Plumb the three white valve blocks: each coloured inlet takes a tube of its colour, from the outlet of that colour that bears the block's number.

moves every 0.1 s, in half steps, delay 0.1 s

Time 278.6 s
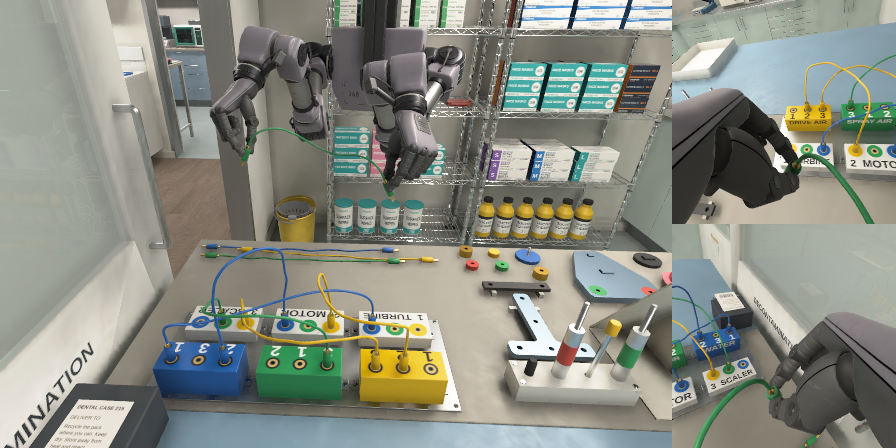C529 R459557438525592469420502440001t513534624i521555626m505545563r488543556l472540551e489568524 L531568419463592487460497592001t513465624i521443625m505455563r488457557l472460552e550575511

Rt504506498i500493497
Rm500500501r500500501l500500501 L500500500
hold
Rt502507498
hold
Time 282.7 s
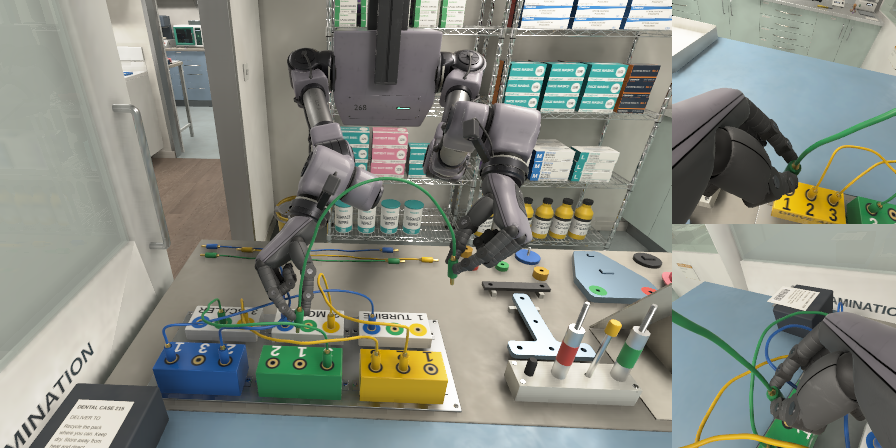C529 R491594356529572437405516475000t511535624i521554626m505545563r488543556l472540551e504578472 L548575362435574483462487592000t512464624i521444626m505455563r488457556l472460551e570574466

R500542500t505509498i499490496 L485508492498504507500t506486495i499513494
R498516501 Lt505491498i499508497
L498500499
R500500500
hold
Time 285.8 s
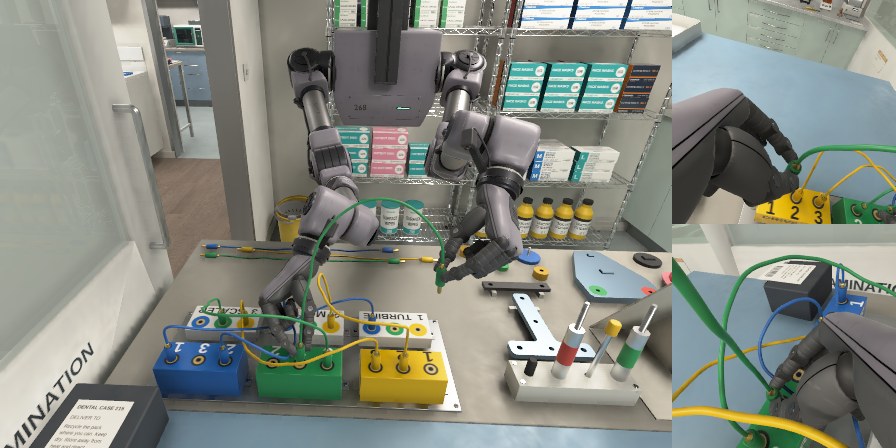C529 R491609356529570435404517476000t512534624i521553625m505545563r488543556l472540551e503581474 L544577360431570484466487593000t513465625i521443626m505455563r488457556l472460551e571574466

R497522503t506527490
R499524504
R499524504
R499526504
R499526504
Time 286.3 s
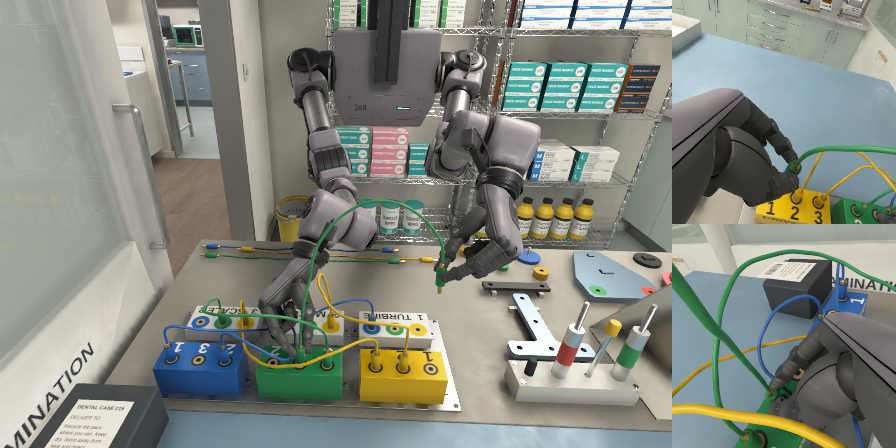C529 R490610356529570435404517476001t512533624i521552625m505545563r488543556l472540551e503582475 L544577360431570484466487593000t513465625i521443626m505455563r488457556l472460551e571574466

hold
hold
hold
hold
R499516504
R501508502t504518494i499486493m500499503r500499503l500499503
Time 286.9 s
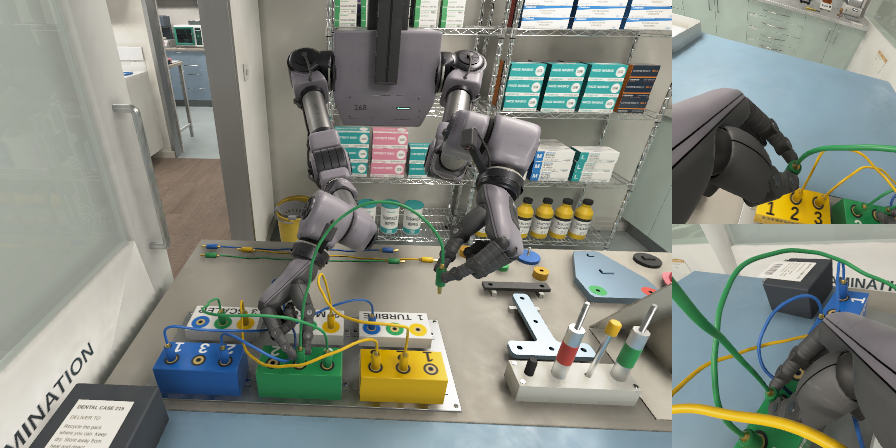C529 R490611356529570434405517475001t512533624i521552625m505545563r488543556l472540551e503582475 L544577360431570484466487593000t513465625i521443626m505455563r488457556l472460551e571574466

R502500501t503504498i500502498m500500506r500499506l500499505
R502494501501500502500t503496500i501511500m500498509r500498509l501498508
R504488499t503495500i501511500m500499508r500498507
R504482499499500502500t503494501i501510501m500500506r500499505
R503480497499500502500t501498500i501504500
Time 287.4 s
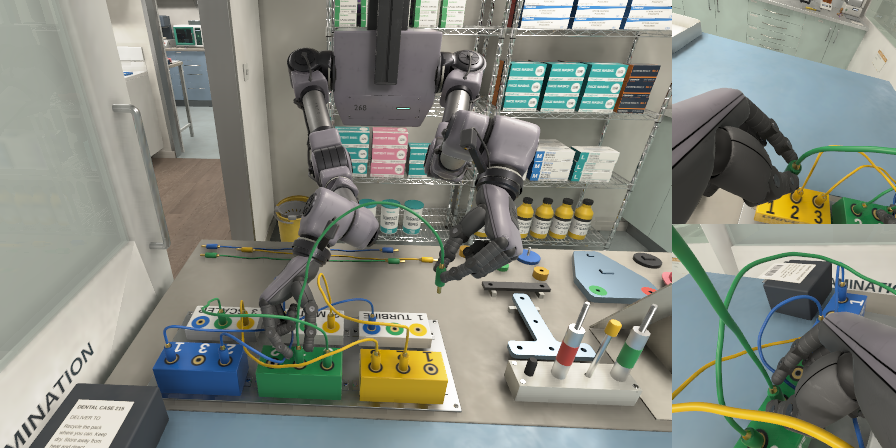C529 R491609356529571435404516476008t515530624i522563625m505543572r489540565l473538559e503582474 L544577360431570484466487593000t513465625i521443626m505455563r488457556l472460551e571574466

R504482499499500502500i500500501
Rt499501500i500498500
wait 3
R500500500
R498500501t500503500i500497500
R496500501t500505500i499495500
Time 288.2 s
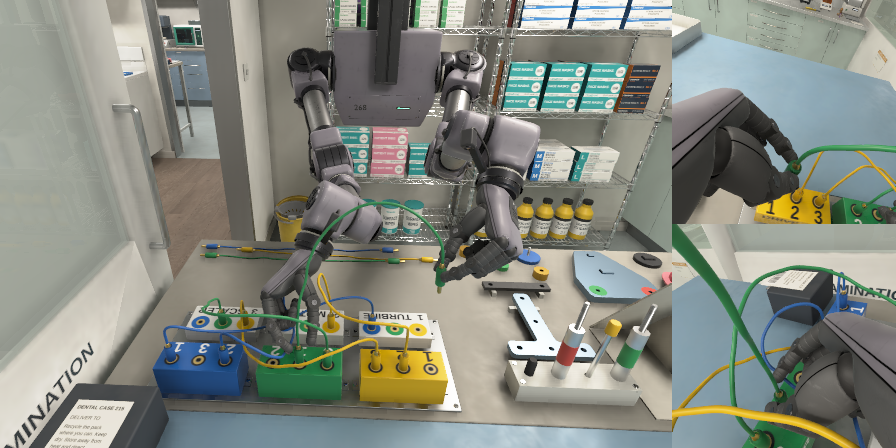C529 R491606356528570435404515476010t515529624i522564625m505544574r489540566l473538559e504581474 L544577360431570484466487593000t513465625i521443626m505455563r488457556l472460551e571574466

R495502504t500505500
Rt500505500i499495500
R500504500t500505500i499495500
R499504498t500505500i499495500
R500506500t500505500i499494500
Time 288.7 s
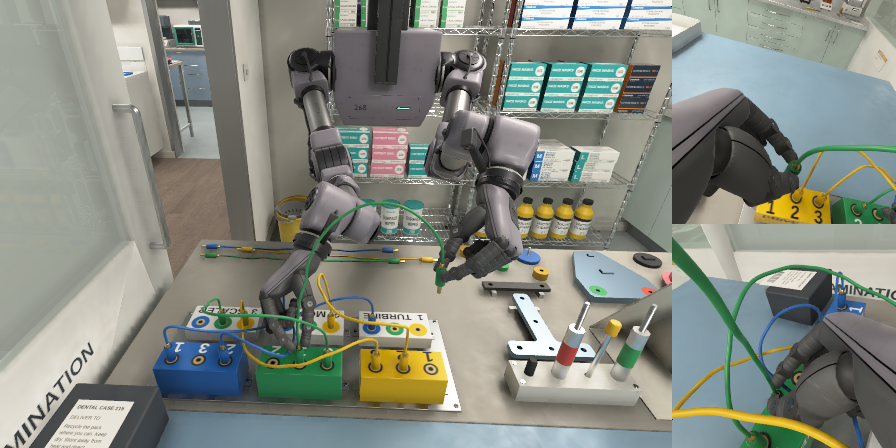C529 R491607356528570435404515476000t515536625i521556626m505544574r489540566l473538559e504581474 L544577360431570484466487593000t513465625i521443626m505455563r488457556l472460551e571574466

R501510502t500500499
R501516504t501514495i499486494m500500498r500500499l500500499
R501520504t503528488i498473485m500500497r500500497l500500497
R502524506t504538482i497465478
R500530508i497466479m500500497r500500497
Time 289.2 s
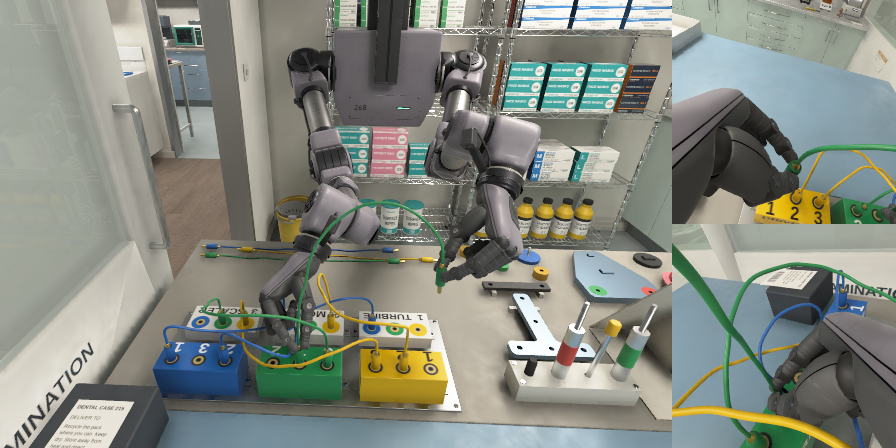C529 R491607356528570434404515475000t515538624i521552626m505544572r489540564l473538557e504582475 L544577360431570484466487593000t513465625i521443626m505455563r488457556l472460551e571574466

R500536508t505536482m500500497r500500497l500500498
R499540511m500500497l500500498
R499546511m500500497r500500497l500500498
R499550513m500500497r500500497l500501498
R499544511
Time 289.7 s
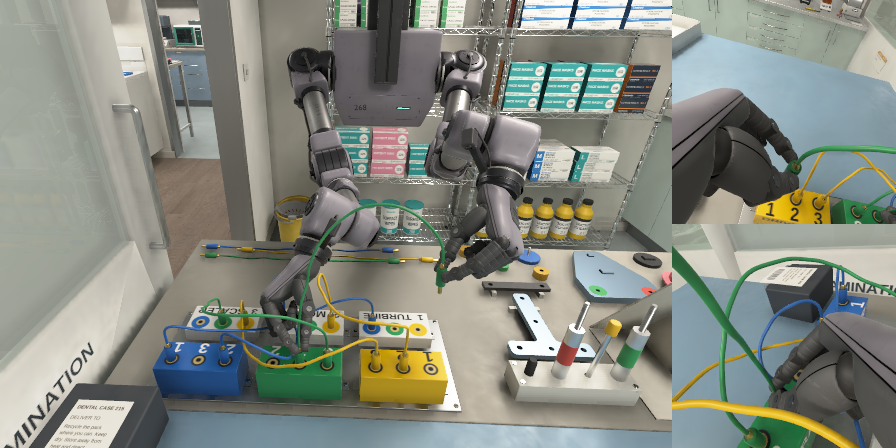C529 R491609356528569433404515475000t515539624i521552626m505544568r489540560l473538554e504583476 L544577360431570484466487593000t513465625i521443626m505455563r488457556l472460551e571574466

Rm500500497r500501497l500501498
hold
hold
R499534511t504533484i497468481m500501498r500501499l500501499
R500524508t504530487i498472484l500501499
R500514506t503527488i498474486r500502499
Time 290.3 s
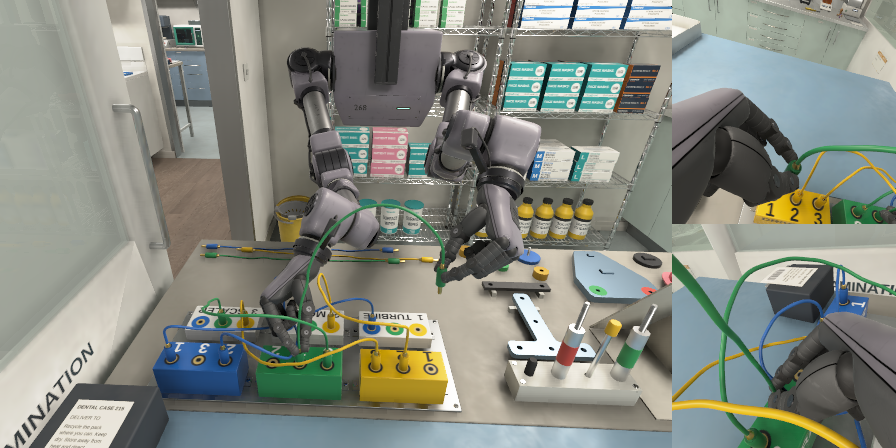C529 R491609356528569433404515475000t515539624i521553626m505545564r488542556l472539552e504584476 L544577359431570484466487593000t513465625i521443626m505455563r488457556l472460551e571574466

R499506504t503525490i498476488l500501499
R501496502t502523491i498477489
R500488500t503522491i498478489
Rt503521492i498479490
R498490499t504520492
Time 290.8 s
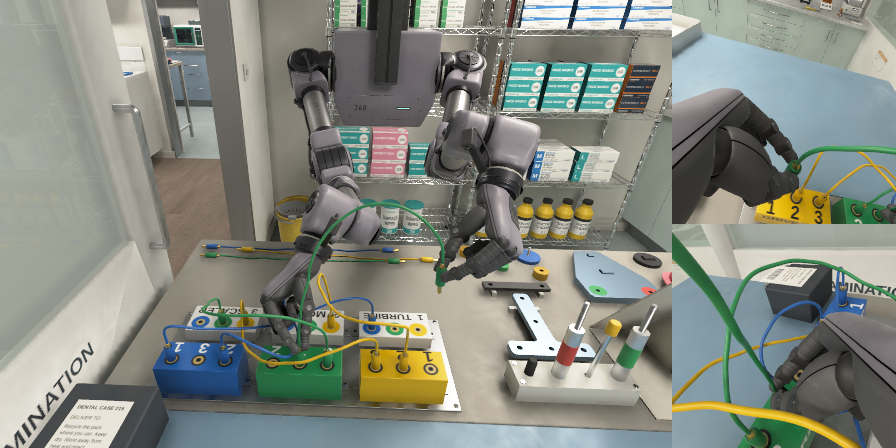C529 R491608356528571435404515476000t513540624i521553626m505545563r488543556l472540551e504582474 L544577360431570484466487593000t513465625i521443626m505455563r488457556l472460551e571574466

Rt504519493
Rt505519493
Ri499482491
Rt505512496i499488495r500499501
Rt505507498i500494498m500499502r500499502l500499502
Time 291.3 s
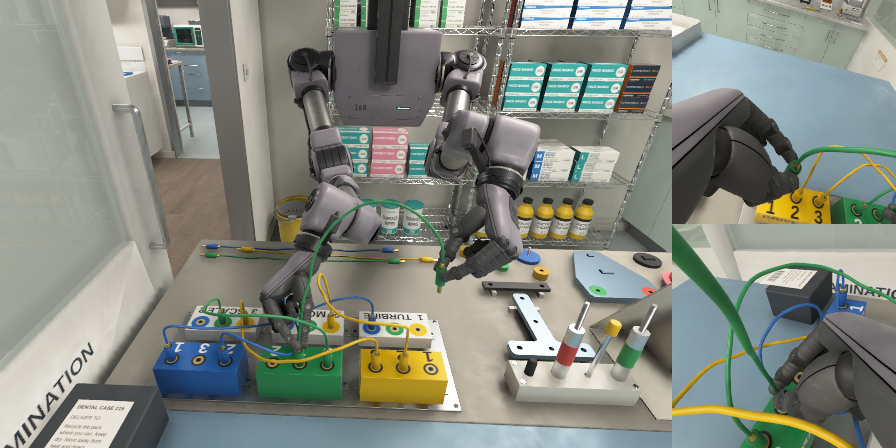C529 R491607356528571435404515476000t511542624i521549625m505545563r488543556l472541551e504581474 L544577360431570484466487593000t513465625i521443626m505455563r488457556l472460551e571574466

Rm500499503r500498503l500499503
R500500500t504504499i500497499m500499504r500499503l500499503 L502500501
R500502500t504496500i501505500m500499506r500499505l500499504 L505500505500498500500
Rt503489500i501513500m500499507r500499506l501498506 L511500509500494500500
Rt503488500i501514500m500500506r500499506 L514500515500492500500
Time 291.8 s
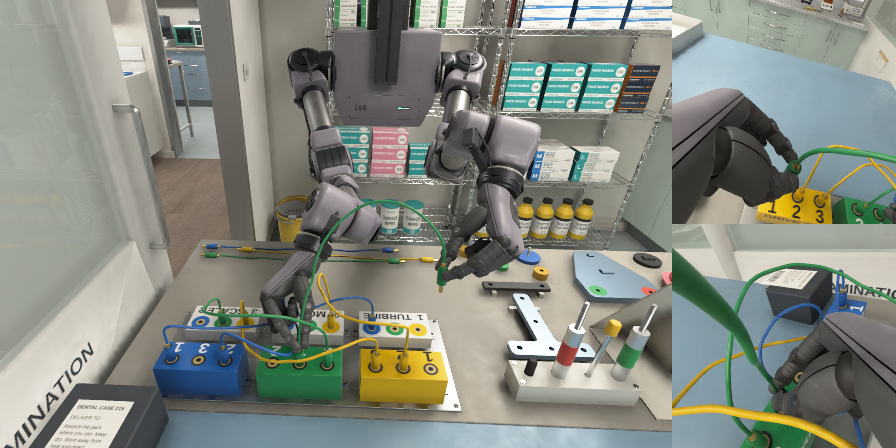C529 R491607356528570435404515476000t512540624i521551625m505544567r488541560l473539554e504581474 L545577361431570484465487593000t513465625i521443626m505455563r488457556l472460551e571575466

R499500502t501490500i501512500m500500504r500499504 L517500518500492500500
R499498504t501495500i501505500 L517502518500492500500
R496490507t500499500m500500501 L517500516500492500500
R493482512i500499500 L517500516500492500500
R488470524507500504500 L517500516500492500500
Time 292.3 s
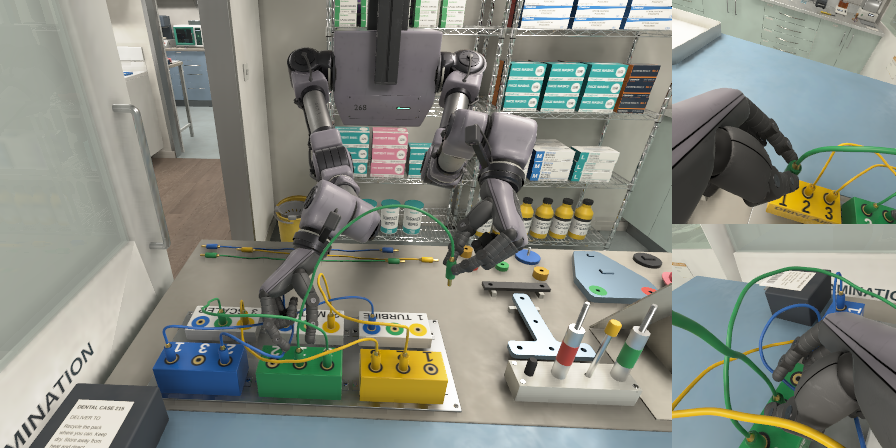C529 R490605357528570435404515476011t515528624i522565625m505543574r489540566l473537559e504582475 L549577365432570478458487590000t513465625i521443626m505455563r488457556l472460551e570580469

R484458533519500509500 L517502516500492500500
R479438539529500515500 L517500516502492499500
R479420543539500521500 L519500516502492499500
R481408543541496520500 L517500516500492500500
R487400537536490519500 L517500516500492500500
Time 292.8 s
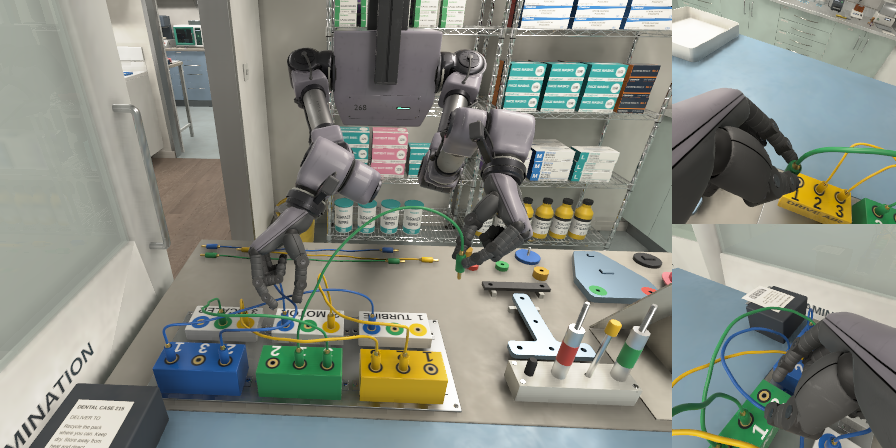C529 R485592367518586452403508478011t515528624i522565625m505543574r489540566l473537559e505579473 L554577369434570474452487587000t513465625i521443626m505455563r488457556l472460551e569584472

R494392524523482515500 L517500516500492500500
R505390511508472506500 L517500516500492500500
R513388503498466501500 L517500516500492500500
R514396498495464497500 L514500515500492500500
R514416496495470497500 L512500513500494500500
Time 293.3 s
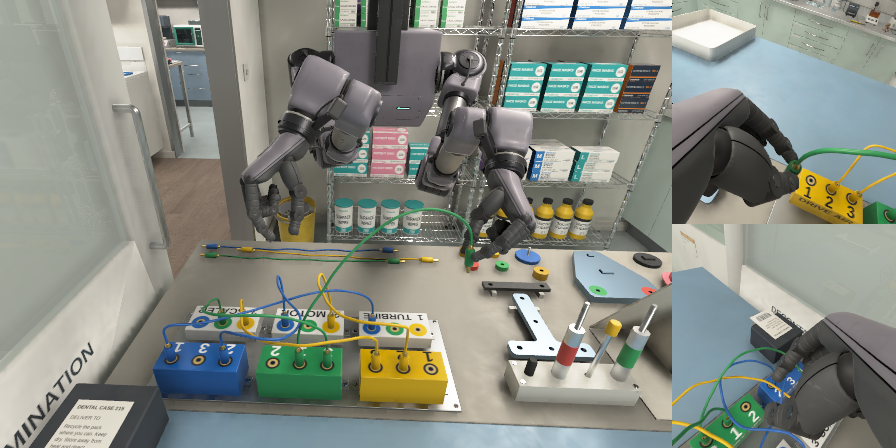C529 R486565372520592465409504458011t515528624i522565625m505543574r489540566l473537559e504566467 L558577373436570469445487583000t513465625i521443626m505455563r488457556l472460551e569587475

R508444498495480497500 L508500508500496500500
R504470499498490499500
L502500501
hold
Lt503489496i499508497
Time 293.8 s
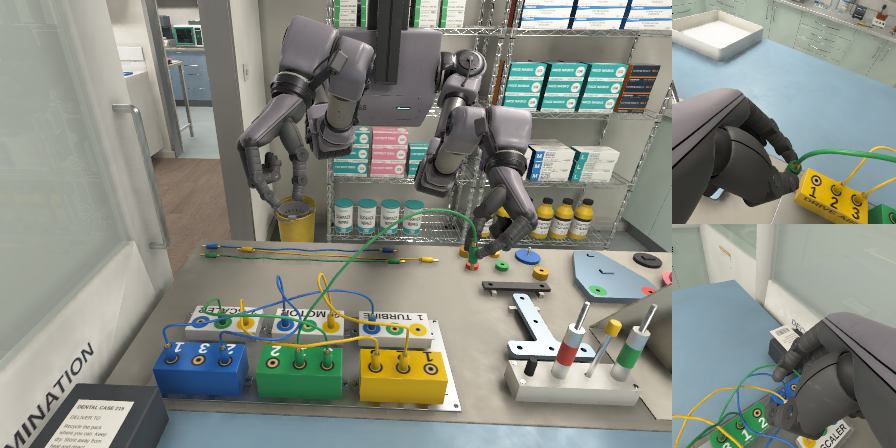C529 R488554371526591466415504447011t515528624i522565625m505543574r489540566l473537559e503560464 L560577375437570467443487581000t513465625i521443626m505455563r488457556l472460551e568589477

hold
hold
B498500499
Lt503491498i499510497 B491498489
B478496472
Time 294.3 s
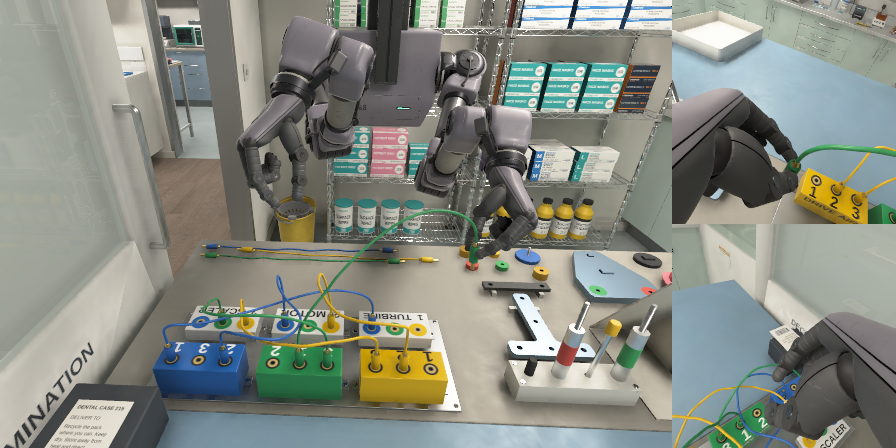C529 R487554372526590466415504447011t515528624i522565625m505543574r489540566l473537559e503560465 L560577375437570467443487581000t513463624i521442626m505455563r488457556l472460551e569589477

B464494454
B454493441
B452493438
B458494446
B469495459
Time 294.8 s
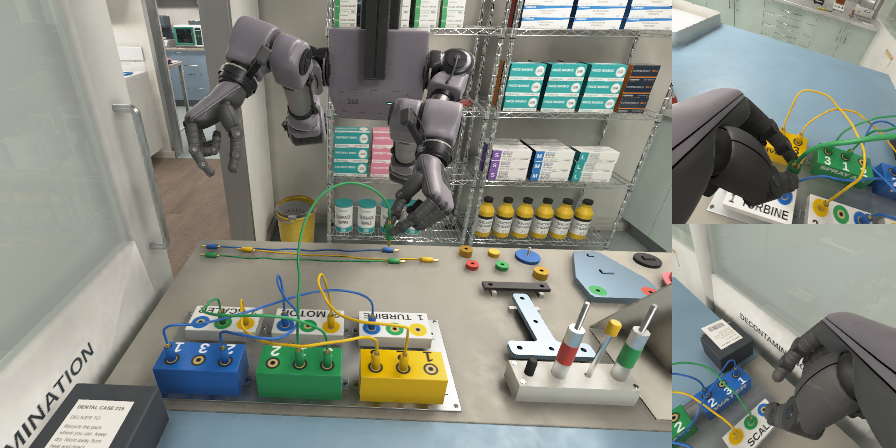C529 R455554404519591462407504463011t515528624i522565625m505543574r489540566l473537559e488560489 L527577395432570479459487590000t513464624i521442626m505455563r488457556l472460551e555589491

B484497479
hold
hold
hold
R501500502500500500500
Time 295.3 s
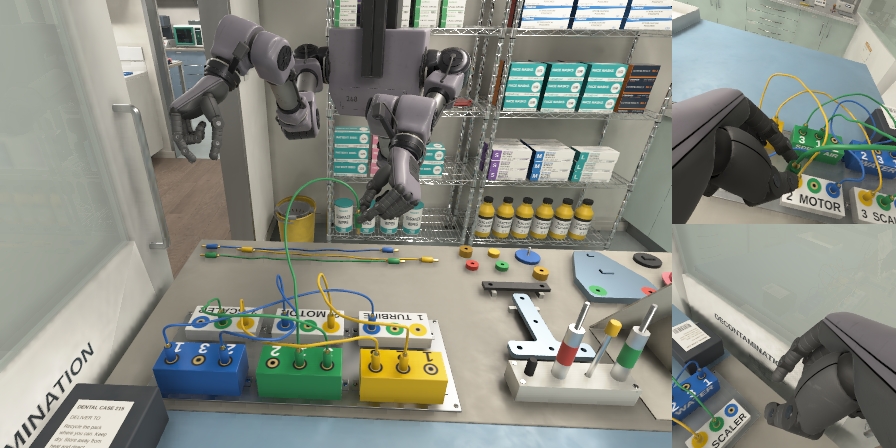C529 R446554415517590461405504468011t515528624i522565625m505543574r489540566l473537559e483560502 L518577401431570482463487592000t513464624i521443626m505455563r488457556l472460551e549589499

hold
R500500500
hold
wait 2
R504512499497494497500 L508504492500490500500
R509528495495488495500 L516510483500478500500
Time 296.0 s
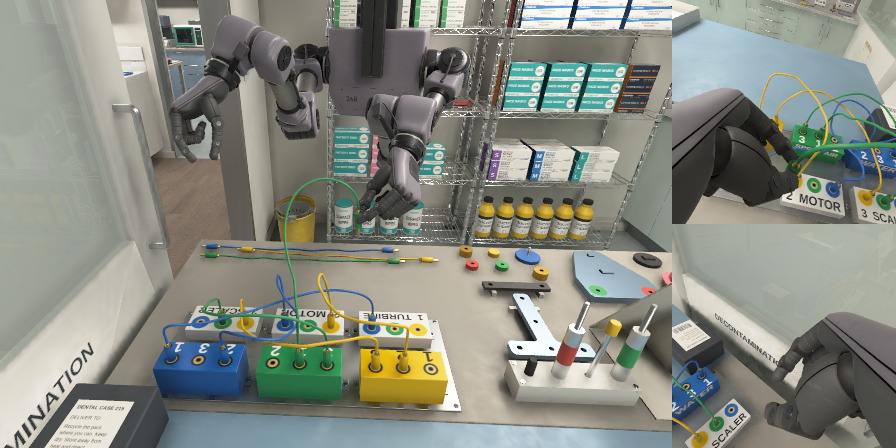C529 R446554415517590461405504468011t515528624i522565625m505543574r489540566l473537559e483560502 L518577401431570482464487592000t513464624i521443626m505455563r488457556l472460551e549589499

R515548494492482492500 L526518472502464501500
R519558493489478489500 L534524464502454501500
R521564492488474485500 L536528457502448501500t503490497i499511496
R521562492488474487500 L535532459502448499500t504488496i499513495
R521564492488474487500 L531542462500446500500t504486495i499515494
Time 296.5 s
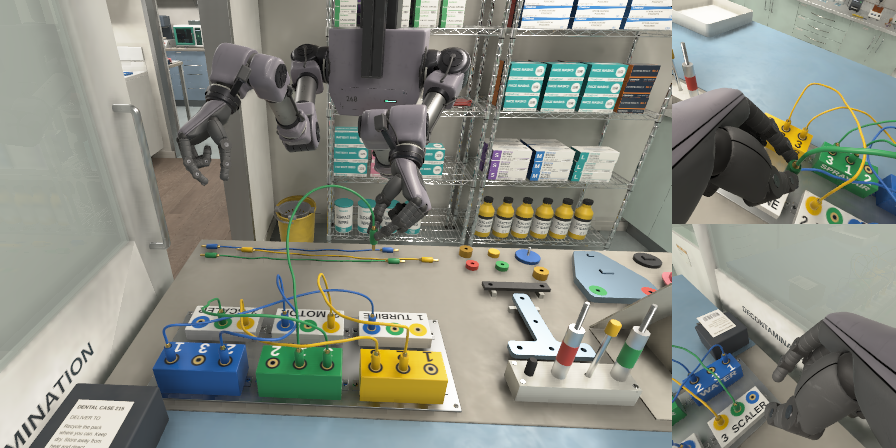C529 R451565413531585458412509453011t515528624i522565625m505543574r489540566l473537559e482571506 L525582393439570463437485576000t513464624i521443626m505455563r488457556l472460551e549588499

R520564490488474487500 L530554465501446502500t504484494i499517493
R518564491488474487500 L523570471502448501500t504482493i498518492
R518564491488474487500 L522584473502452499500t505484494i499516493
R519558493488476487500 L514590482500466500500t504491497i499510496
R517550493489478489500 L508588492500482500500t505492498
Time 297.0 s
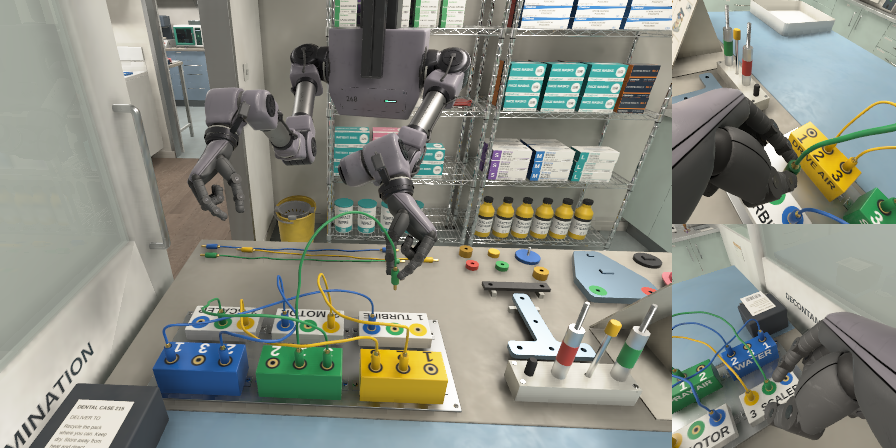C529 R457581411550576459427512433011t515528624i522565625m505543574r489540566l473537559e479583513 L533597384461571441410484540000t512463624i521443626m505455563r488457556l472460551e549586497

R511536495492486492500 L503564497t504490497
R505522496496490495500 L500542500500498500500t504491497
R504510499 L500516500t503489497
Lt503490497i499509497
R500500500
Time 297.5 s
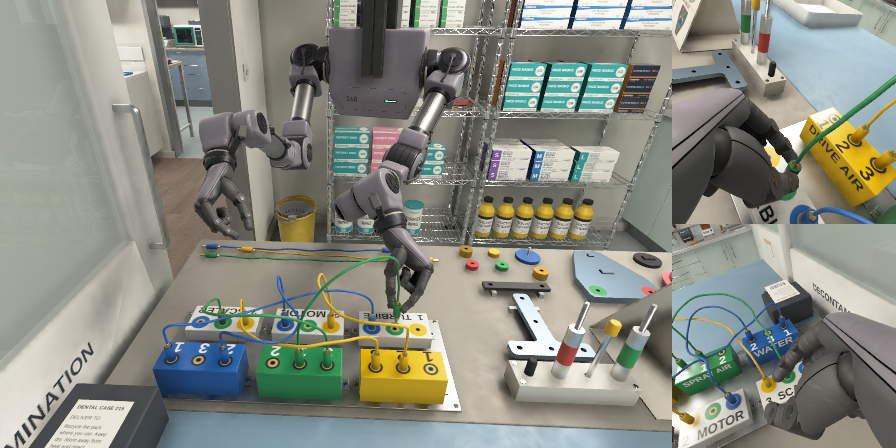C529 R460589410560571462437513424011t515528624i522565625m505543574r489540566l473537559e476587516 L534611383466571438407484533000t513464624i521443626m505455563r488457556l472460551e550588497

hold
hold
hold
R499500498 L499500498
hold
L499498498
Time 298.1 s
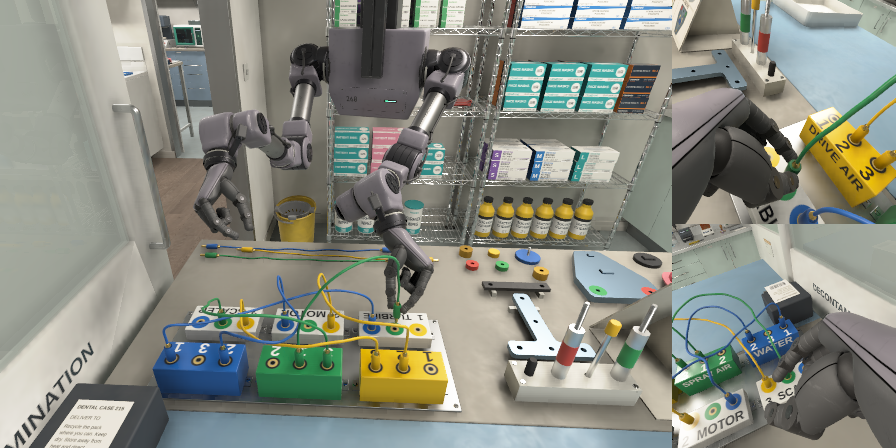C529 R460589410560571462437513424011t515528624i522565625m505543574r489540566l473537559e476587516 L534611383466571438407484533000t513464624i521443626m505455563r488457556l472460551e550588497

hold
hold
hold
L500506500
L498512501
L498516501
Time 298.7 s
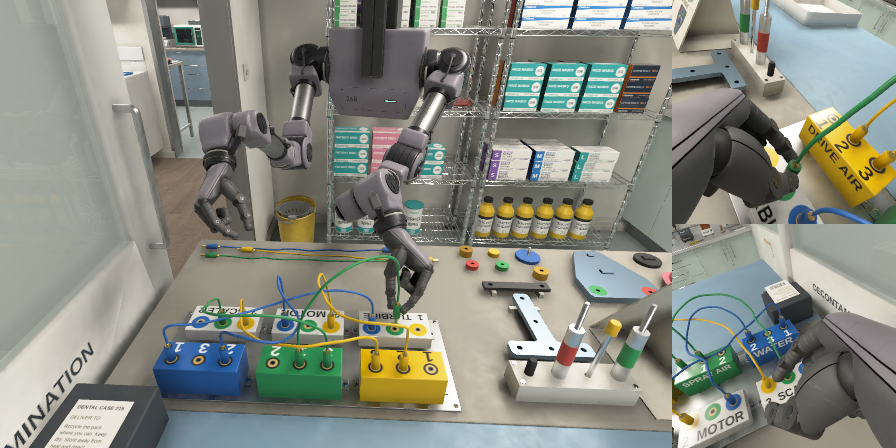C529 R460589410560571462437513424011t515528624i522565625m505543574r489540566l473537559e476587516 L534612382466571438407484533000t513464624i521443626m505455563r488457556l472460551e550588497

L498514501
L500514500
L502512499
L500510500
L500508500
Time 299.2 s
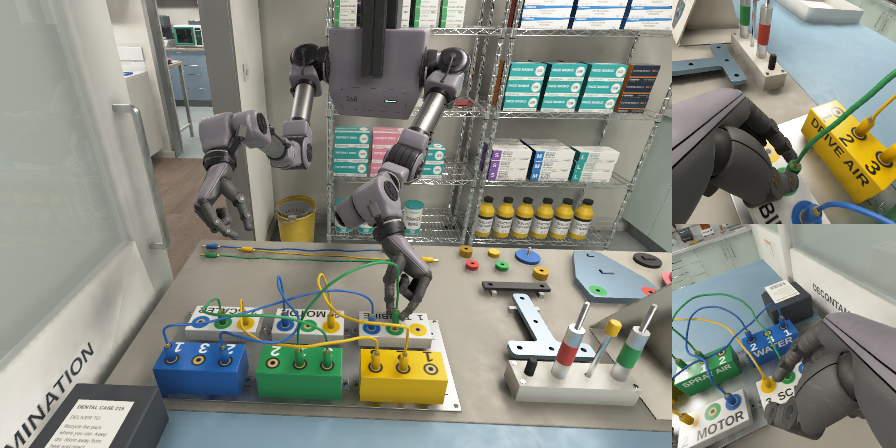C529 R460590410560571462437513424011t515528624i522565625m505543574r489540566l473537559e476587516 L534615382466571438407484533000t513464624i521443626m505455563r488457556l472460551e551588497

hold
hold
hold
hold
hold
L501502502
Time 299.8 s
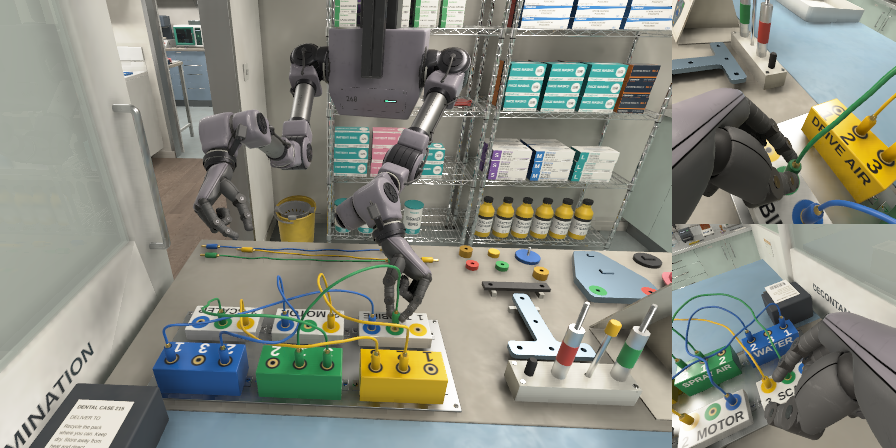C529 R460589410560571462437513424011t515528624i522565625m505543574r489540566l473537559e476587516 L533616382466571438407484533000t513464624i521443626m505455563r488457556l472460551e551589497

hold
hold
hold
L500506500i499511496
L500512500t503489496i499512495
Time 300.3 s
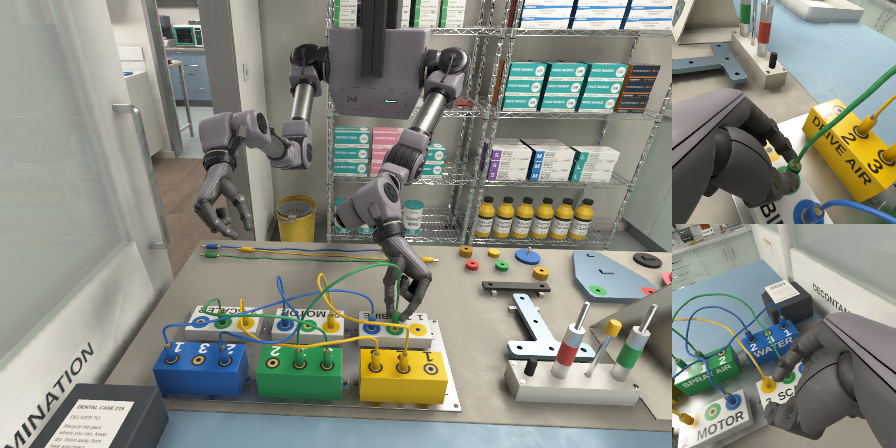C529 R460589410560571462437513424011t515528624i522565625m505543574r489540566l473537559e476587516 L534616383466571438407484533000t513464624i521443626m505455563r488457556l472460551e551589498

L502514501t503487496i499514494
L502518501t503484495i499516494
L501520504t503481494i498517493
L501522504t503479492i498519491
L501522504t504476491i498522490
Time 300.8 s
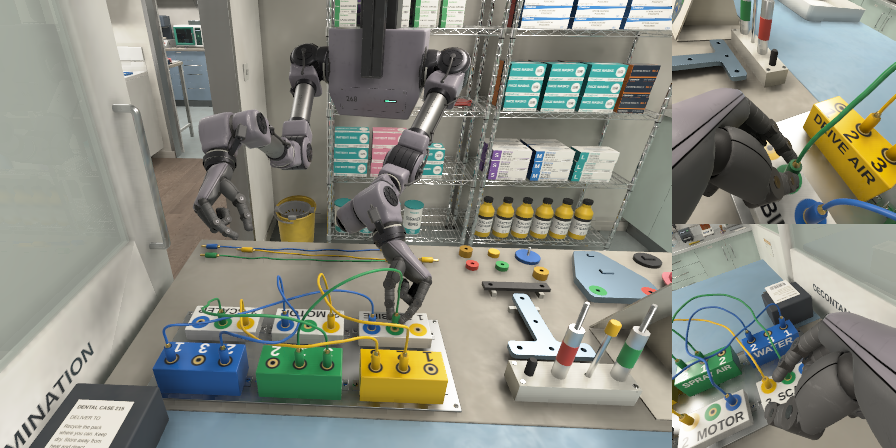C529 R460589410560571462437513424011t515528624i522565625m505543574r489540566l473537559e476587516 L534618382466570438407484533000t513464624i521444626m505455563r488457556l472460551e551589498

L501524504t504474489i498524488
hold
L502522506
hold
hold
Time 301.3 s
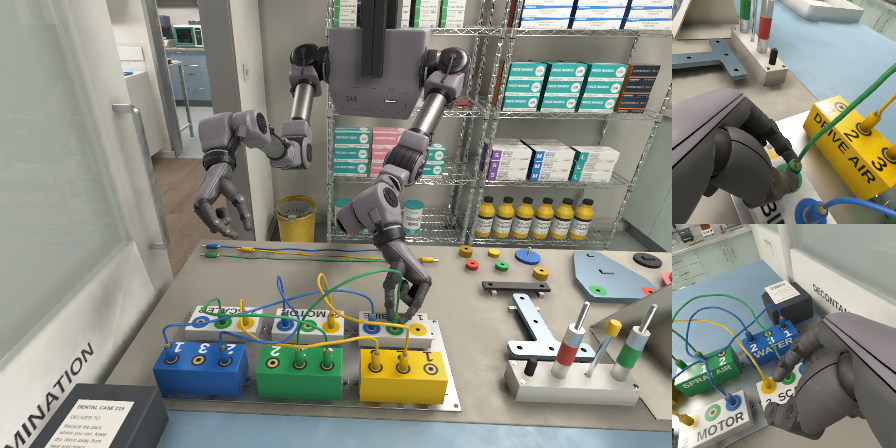C529 R460589410560571462437513424011t515528624i522565625m505543574r489540566l473537559e476587516 L534618382466570437407484533000t513464624i521444625m505455563r488457556l472460551e552590498

L501514502t502487496i499513495
L500506500t500500501i500501500
L500498500t500501500i500499500
L499488498
L498476499499500498500t500500499i500499499
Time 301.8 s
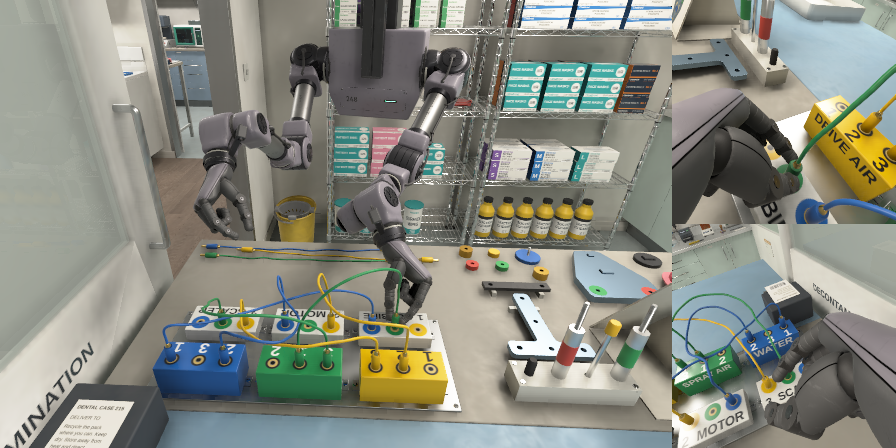C529 R460590410560571462437513424011t515528624i522565625m505543574r489540566l473537559e476587516 L534618382466571438407484533003t512466625i521442626m505455563r488457556l472460551e551589498

L497470497497500497500
L499482498t501504500i501495500m500500501
Lt502505500i501494500m500501505r500502505l500501504
Lm500502507r500501505
L500500500i500498500m500502508r500500506l500501504
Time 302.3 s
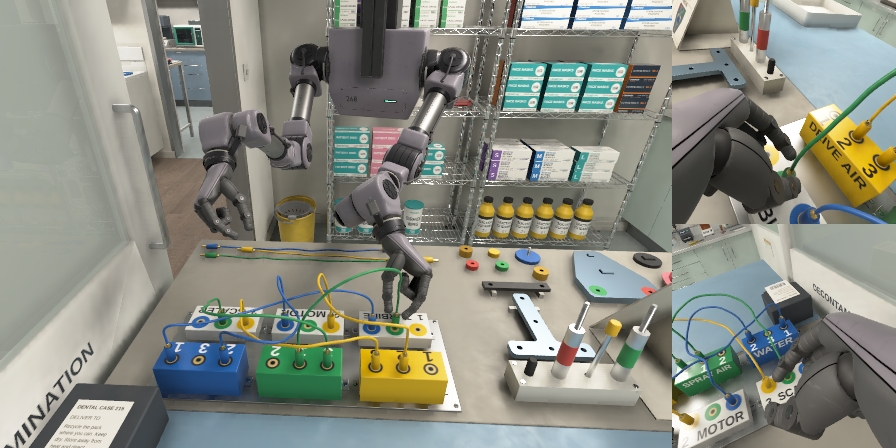C529 R460589410560571462437513424011t515528624i522565625m505543574r489540566l473537559e476587516 L534614382467571437407485533008t514470624i522437625m505456566r488459558l472461553e551588497

Lm500500506r500501505l500501504
Lm500499504r500501505l500501504
Lt501496500i500502500m500499503l500501504
Li500504500
hold
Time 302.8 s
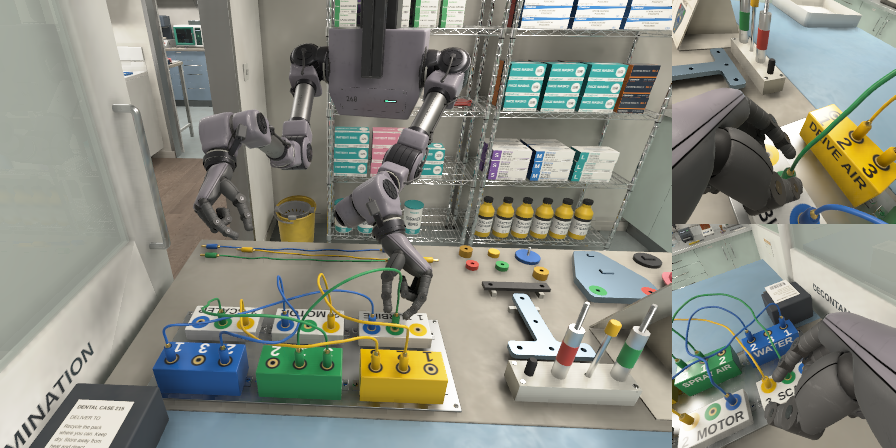C529 R460589410560571462437513424011t515528624i522565625m505543574r489540566l473537559e476587516 L534614382467571437407485533009t514470624i522437625m505456573r489460565l473462559e551588497

Lt500497500i500504500
Lt500497500i500504500
Li500504500
Lt500497500i500504500
Lt500497500i500505500
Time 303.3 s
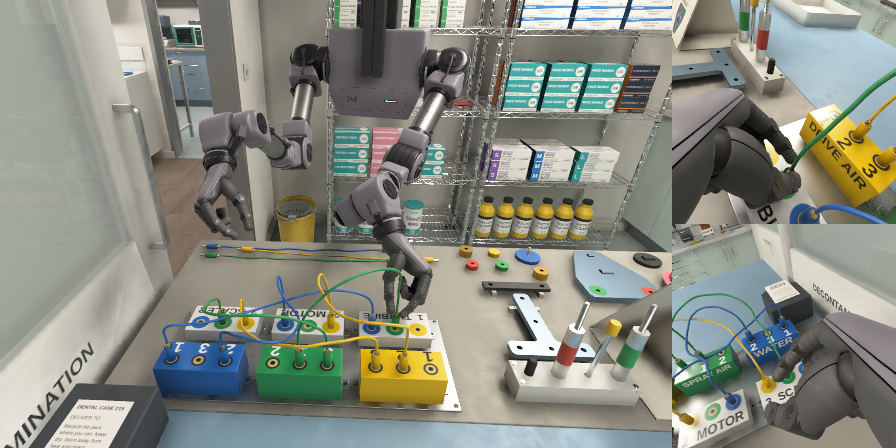C529 R460589410560571462437513424011t515528624i522565625m505543574r489540566l473537559e476587516 L534614382467571437407485533000t515465624i521443625m505456574r489459566l473462560e551588497

Lt500497500i500505500
Lt500499500i500505500
Lt500493498i499508497m500500499l500500499
Lt502482493i499519491m500500497r500500497l500500497
Lt503473489i498525486
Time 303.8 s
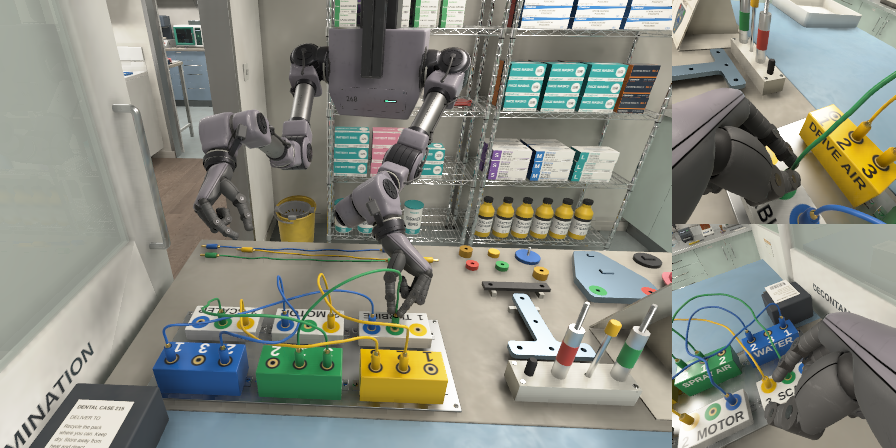C529 R460589410560571462437513424011t515528624i522565625m505543574r489540566l473537559e476587516 L534614382467570437407485533000t515463624i521448626m505456574r489459566l473462559e551588497

Li498525486m500500497r500500497
Lt504474489i498525486m500500497r500500497l500500498
L501506502t504473487i498526484m500500497l500500498
Lt505470485i498529482m500500497r500500497l500500498
L501508502t505468483i497530480m500500497r500499497l500500498
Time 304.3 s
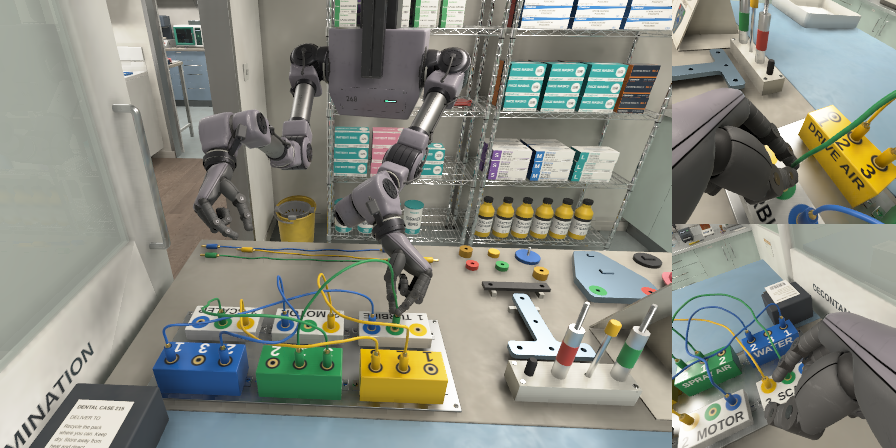C529 R460589410560571462437513424011t515528624i522565625m505543574r489540566l473537559e476587516 L534613382467570437407485533000t514460623i521450625m505456569r489459561l473462556e551588497

L501514502m500500497l500499498
L501518504t505469484m500500497r500499497l500499498
L504524505m500500497l500499498
R501502502 L504528507r500499498l500499498
L503534510m500499498
